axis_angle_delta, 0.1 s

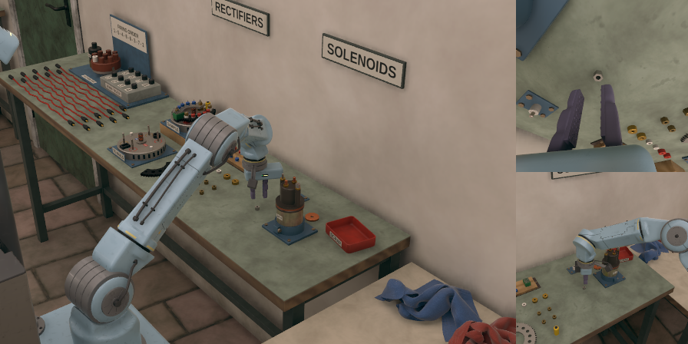R 643 225 55, 0 0 -100, -88 47 0, 22. Camera -399 -1164 1080, 53 70 -48, 79 -61 -1

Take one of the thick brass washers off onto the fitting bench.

position: 0.3 -1.0 4.9; rotation: 0.00 0.00 -1.00 14.0
